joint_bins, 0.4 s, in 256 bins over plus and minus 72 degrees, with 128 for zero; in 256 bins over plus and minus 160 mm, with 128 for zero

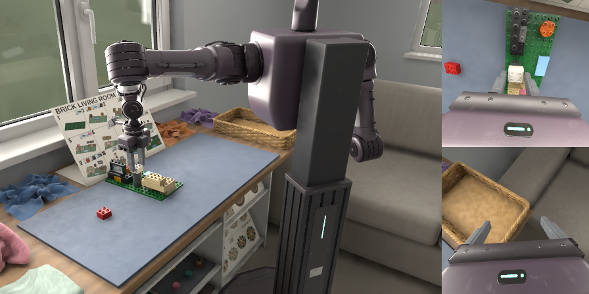R joints -22 4 10 135 -2 -72 12, 450 -314 157, 65 -18 -74, -26 -96 1, 110. L joints 67 109 -92 119 -66 -5 -41, 258 476 98, 0 0 -100, 63 -77 0, 39. Torso joints 729. Base. Camera -902 640 683, 85 -35 -41, -37 -93 3

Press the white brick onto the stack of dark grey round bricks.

128 128 128 128 128 128 128 255 131 142 141 139 114 136 128 182 128 128 128 128
